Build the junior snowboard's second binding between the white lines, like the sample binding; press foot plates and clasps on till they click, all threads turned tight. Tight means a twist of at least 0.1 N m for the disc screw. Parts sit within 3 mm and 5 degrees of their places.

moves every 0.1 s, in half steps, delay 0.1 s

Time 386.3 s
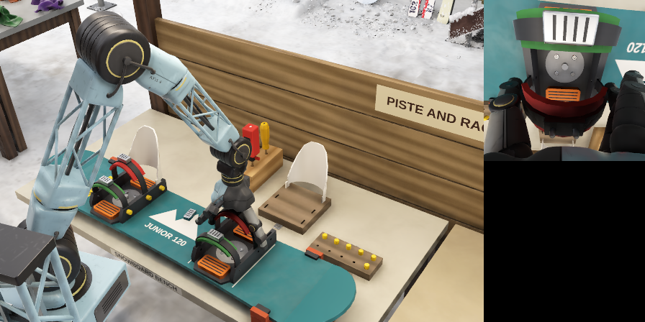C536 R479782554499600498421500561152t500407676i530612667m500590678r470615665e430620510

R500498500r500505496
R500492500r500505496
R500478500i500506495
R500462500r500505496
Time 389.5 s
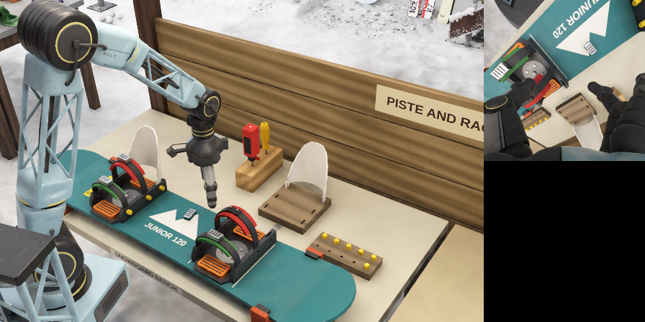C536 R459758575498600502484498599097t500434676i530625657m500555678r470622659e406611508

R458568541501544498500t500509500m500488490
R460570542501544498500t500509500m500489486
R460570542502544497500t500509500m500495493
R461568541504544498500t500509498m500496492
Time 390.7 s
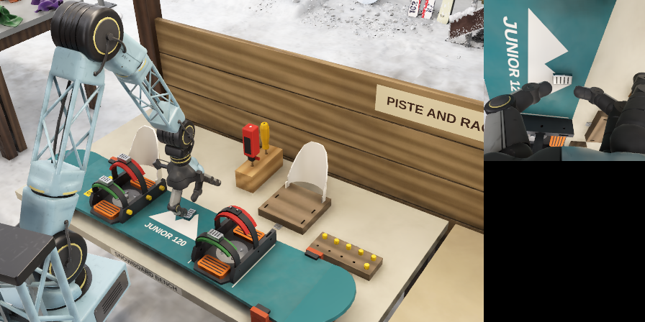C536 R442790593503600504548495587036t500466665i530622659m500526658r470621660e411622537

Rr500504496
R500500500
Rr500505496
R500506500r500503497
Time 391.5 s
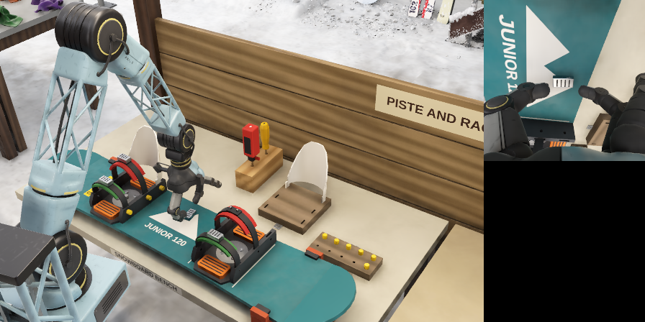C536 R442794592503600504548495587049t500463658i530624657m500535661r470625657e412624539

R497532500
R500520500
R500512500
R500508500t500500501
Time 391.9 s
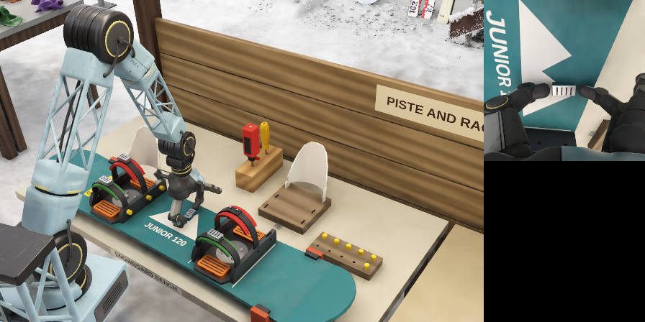C536 R442799592503600504548495587049t500463657i530624657m500535661r470625657e415627544

Rm500500499
Rt500503501m500496499
Rt500504501m500495500
R502506501503502500500t500504501m500495500
R502506501m500495500
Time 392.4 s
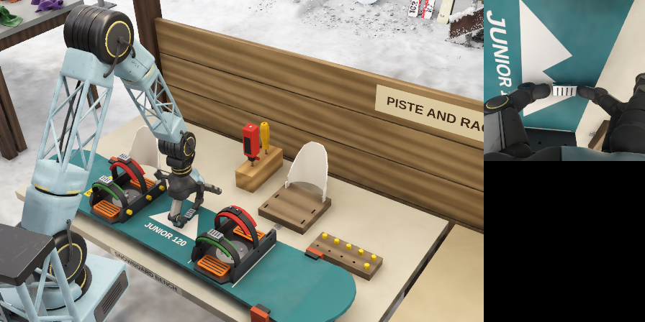C536 R441799592502600504549496587045t500464657i530624657m500532660r470625657e415627544

Rt500506501m500495500
Rm500499500
Rt500502501i500499501m500498499r500498501
Rt500502500i500494505m500495498r500494505
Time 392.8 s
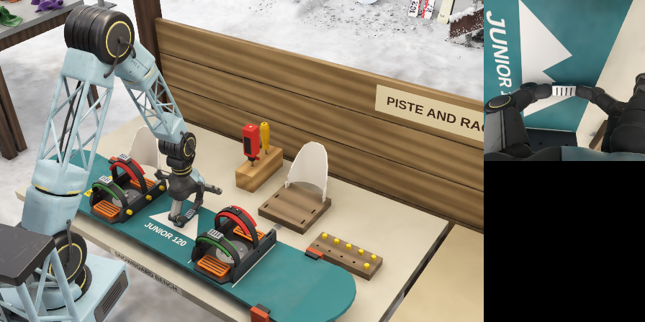C536 R442799592502600504549496587038t500468657i530624657m500529660r470625657e415627544

Ri500493506r500493506
Ri500492506m500494498r500492506
Ri500492506r500492506
Rt500503500i500492506r500492506
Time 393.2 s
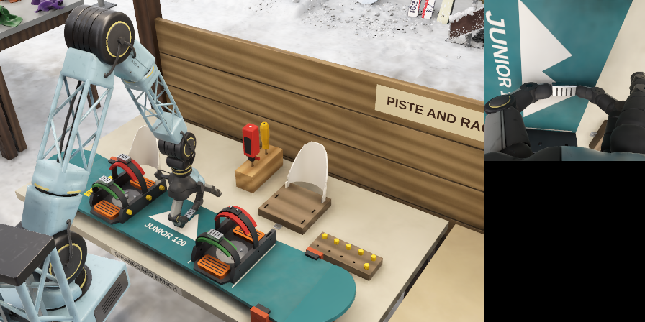C536 R442799592502600504549495587038t500468657i530619661m500529660r470619661e415627544

Ri500492505r500492505
R500502503i500492505r500492505
R500498503i500492505r500492505
R503488500501496498500i500493504r500493504
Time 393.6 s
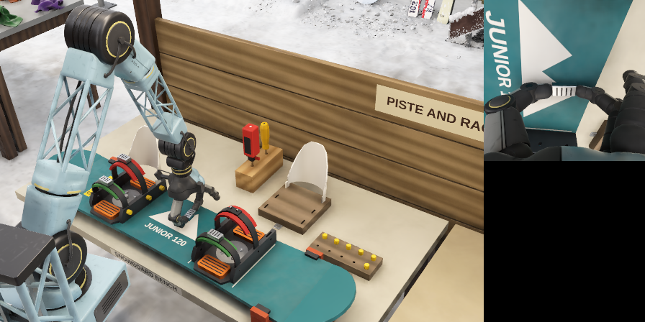C536 R442799592502600504549495587038t500468656i530608669m500529660r470608669e415627544

R506474492500492500500i500494504r500494504
R516454482500482500500
R526436472500472500500
R535426464500462500500
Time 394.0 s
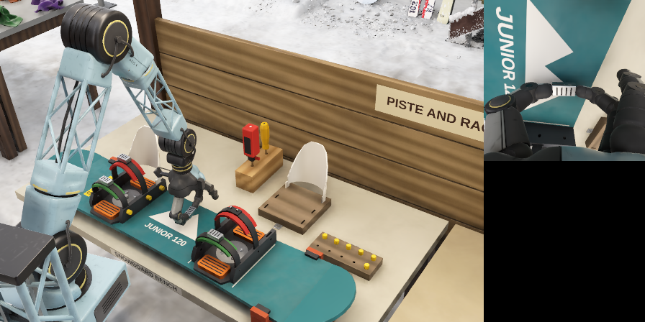C536 R443794591502600504544495590038t500468657i530601673m500529660r470601673e414624539

R542424459502456501500
R546426454500452503500
R548424451499450502500
R548422451500448500500
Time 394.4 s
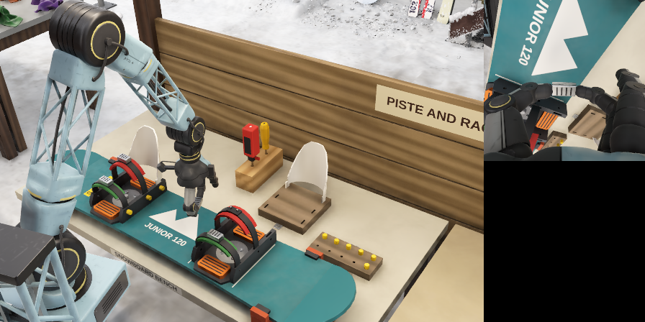C536 R451779583501600505515494599038t500468657i530601674m500529660r470600674e415617521

R552420449500444500500
R557422443499440502500
R558430441499438502500
R558440441499438502500
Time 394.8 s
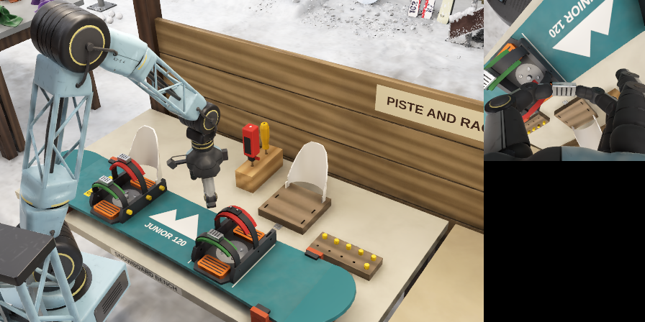C536 R461763572499600505476495597038t500468657i530601674m500529660r470600674e411612506

R558454441497438500500
R556470444498440499500
R548484451500448500500
R537494463500460500500
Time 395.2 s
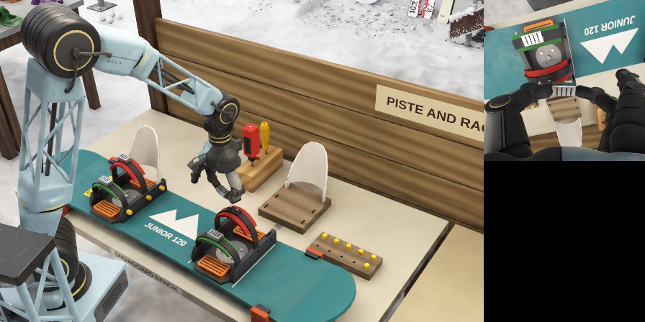C536 R473753560497600504437495578038t500468657i530601674m500529660r470600674e409610499

R527502475498472499500
R513506487498484499500
R504508495
hold
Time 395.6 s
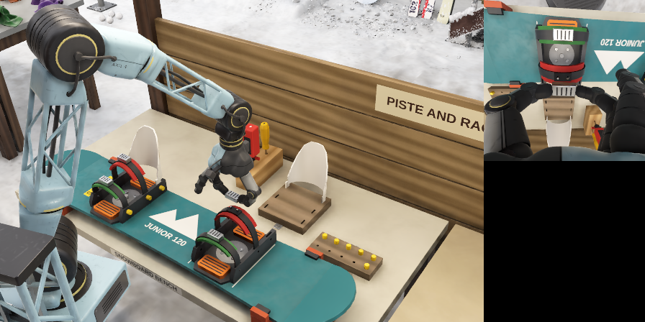C536 R479753555496600503421495562038t500468657i530601674m500529660r470600674e412611497

R500504500
hold
hold
hold
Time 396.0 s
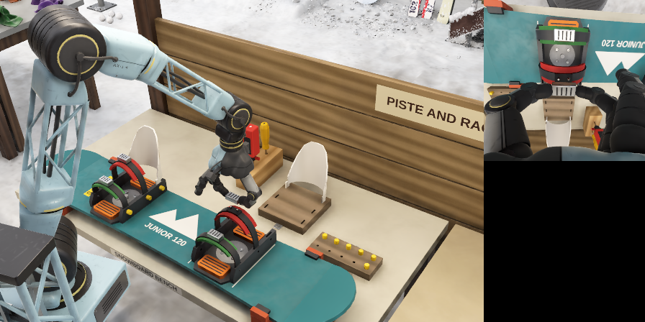C536 R479754554496600503421495562038t500468657i530601674m500529660r470600674e412611497

R500506500
R498514499
R498524499498498499500
R497528500500498497500
R499528502
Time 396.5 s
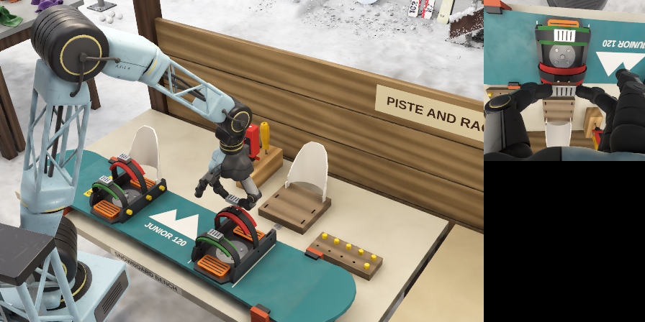C536 R479756554497600502421496561038t500468657i530601674m500529660r470600674e414611498

R500524500
R500520497
R498516499
R500510500
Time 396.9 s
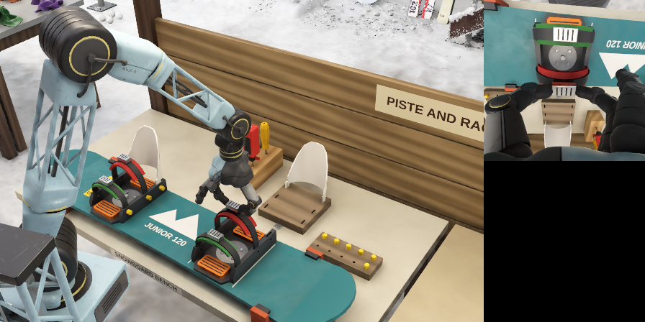C536 R479762554497600502421496561038t500468657i530601674m500529660r470600674e417613499

R500506500
hold
hold
hold
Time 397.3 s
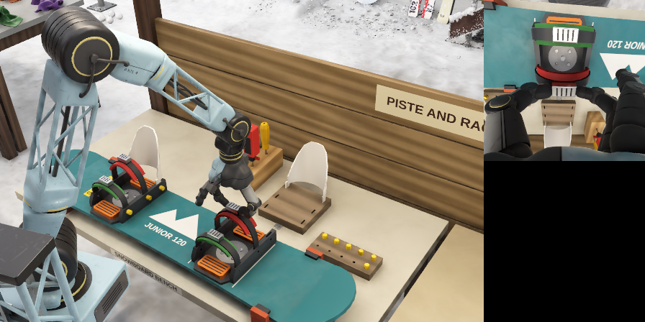C536 R479763554498600502421497561037t500468657i530601674m500529660r470600674e418613499

Rt500501500m500498500
Rt500500501m500499500
Rt500499500m500501500
Rt500499500
Rt500499500m500501500
Rt500498500m500501500
Rt500495502m500504500
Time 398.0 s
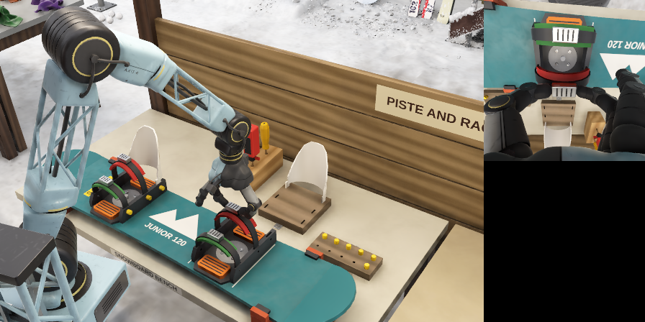C536 R479763554498600502421497561041t500466657i530601674m500530660r470600674e418613499

Rt500495502m500504500
Rt500497501i500506497m500504501r500506497
Ri500515491r500515491
R500498500i500515490r500518488
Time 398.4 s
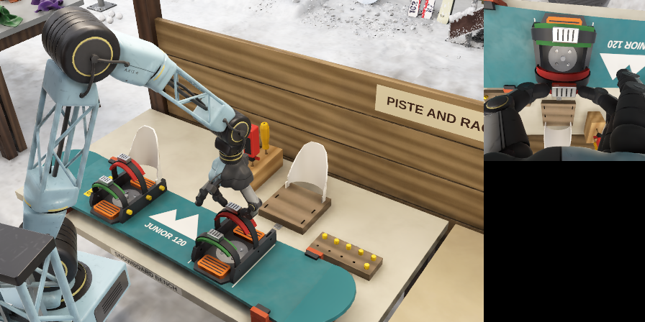C536 R479763554498600502421497561049t500462659i530603673m500534660r470603673e418613499

R500492500t500501500i500516488r500515488
R500484500i500510492r500510491
R500478500498500499500i500511491r500509492
R500476500497500498500t500503499m500497499r500508493
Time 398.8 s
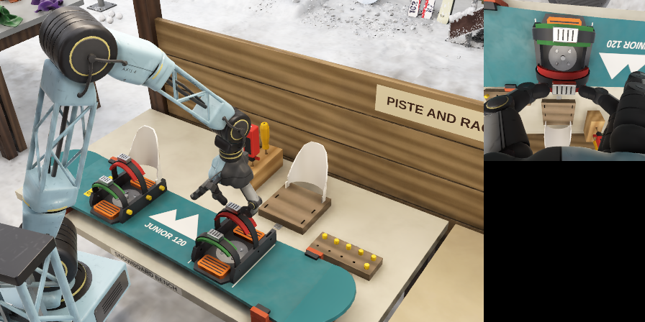C536 R479761554498600502421497561049t500463659i530619662m500535661r470617664e417613499

R500480500497500498500t500507499m500493499
R500486500497500498500t500510499m500490499
R498492499t500510500m500488500
R498496499498500499500t500510500m500488500
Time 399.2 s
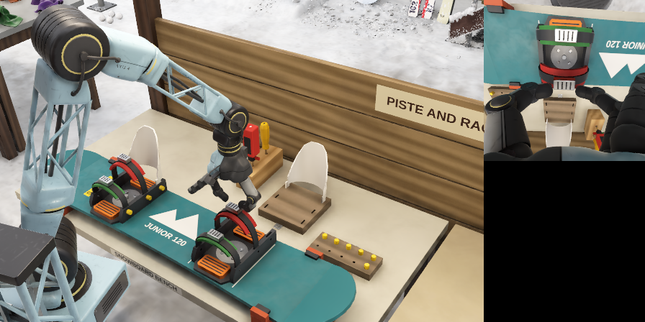C536 R479757554500600500421499561035t500469658i530624658m500528660r470622660e413611499

Rt500510500m500495500
Rt500508500m500495500
Rt500498499m500496498r500502498
Rt500504495i500498502m500484492r500499500
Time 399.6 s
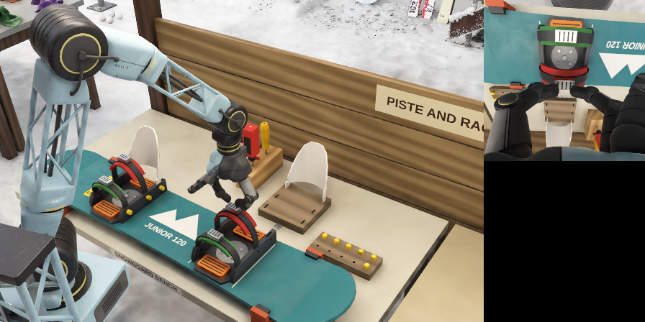C536 R479757554500600500421500561017t500479658i530624658m500519660r470622659e413611499

Rt500499500i500501499m500498500r500503497
Rt500503501
R500504500t500506499i500499500m500495499r500504497
R500510500t500501501i500501499m500503502r500505496
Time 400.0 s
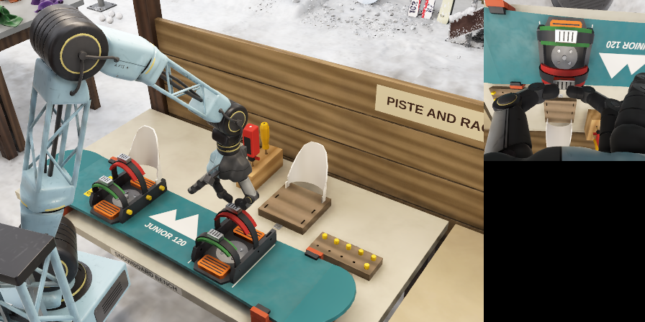C536 R479757554500600500421500561011t500480658i530623658m500514659r470620661e413611499

R500518500t500501500i500503497r500505496
R500524500t500499501i500505496r500503497
R500528500i500505496
R500536500i500503497m500503502
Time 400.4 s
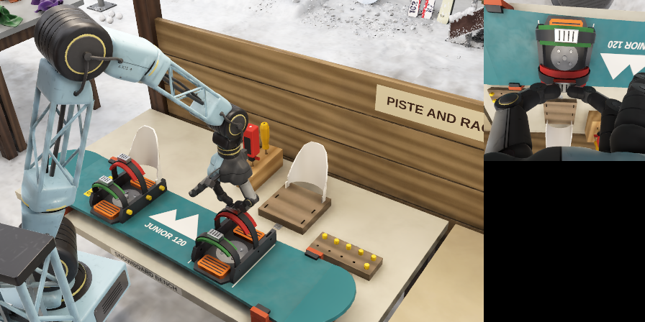C536 R479760554500600500421500561009t500482656i530623658m500514658r470624657e415612499

R499540502t500499503i500501499
R497544500t500498503
R496546499t500502502i500499501m500495501r500496504
Rt500507500i500496503m500487497r500493506
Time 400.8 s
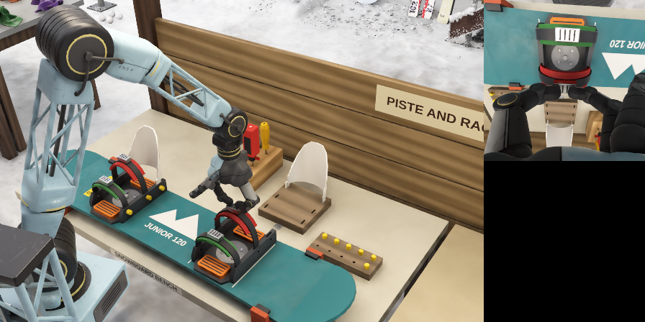C536 R479761554501600500421501561011t500482653i530623659m500516655r470625657e416612500

Rt500514497i500493505m500478492r500493506
Rt500517495i500491507m500474487r500492506
Rt500512499i500492506m500484493r500492506
R491532505t500509500i500496503m500489496r500495504
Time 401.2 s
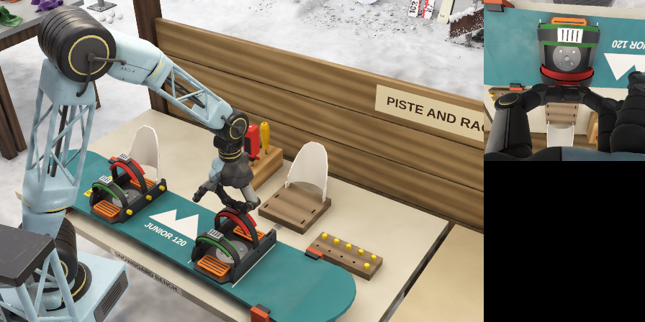C536 R480762553501600500421501561000t500486649i530615665m500505650r470617664e416613500

R491524505t500501505i500503497m500500503r500502498
R491506505t500492508i500510492m500513508r500510492
R491482505t500489508i500512490m500519509r500511491
R494462505t500487508i500509493m500519508
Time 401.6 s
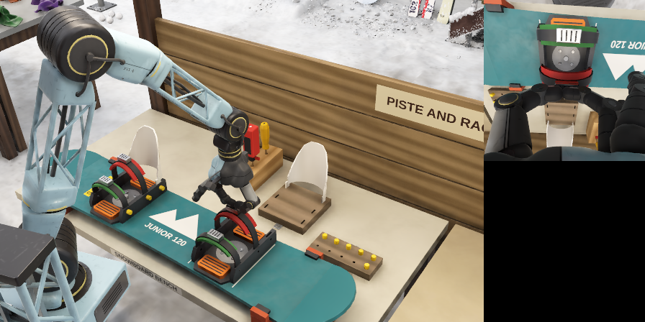C536 R479761554500600500421500561001t500484652i530618662m500508654r470619662e416612500

R499450502t500489505m500514504
R500456500t500496502m500504501
R500474500
Rm500498500
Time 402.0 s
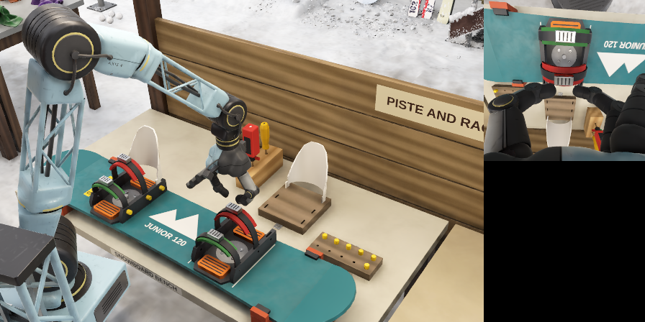C536 R478752554500600500421500561028t500473658i530625657m500525660r470624657e410610498

hold
R500500500t500501500
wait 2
Rt500498503i500498502m500503503r500499501
Rt500484514i500490508m500517513r500491507
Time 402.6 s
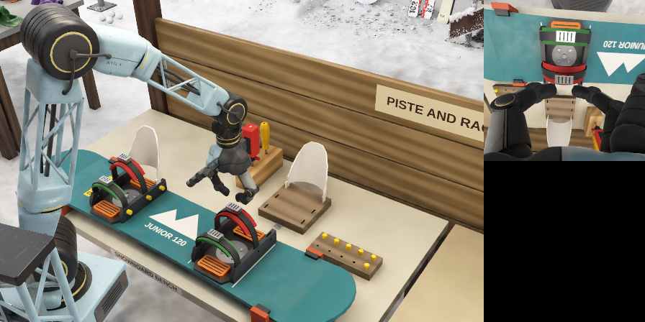C536 R479752554500600500421500561025t500475658i530625657m500523660r470624657e409610497

Rt500462521i500480515m500541520r500479515
Rt500445517i500475517m500552516r500472518
Rt500447505i500474514m500546506r500474514
Rt500467499
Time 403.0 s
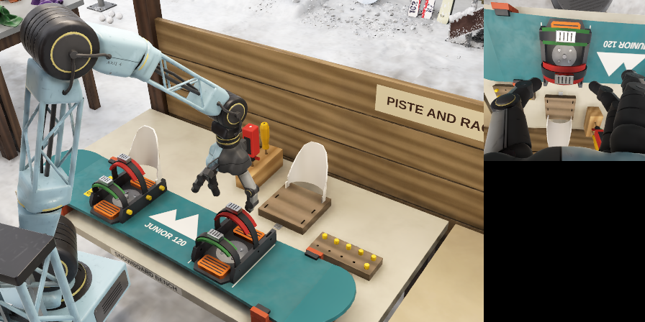C536 R479752554500600500421500561110t500434680i530605672m500567681r470603673e409610497

Rt500482496m500516497
Rm500509498
hold
R505500504500502500500t500502499i500496500m500496499r500495500
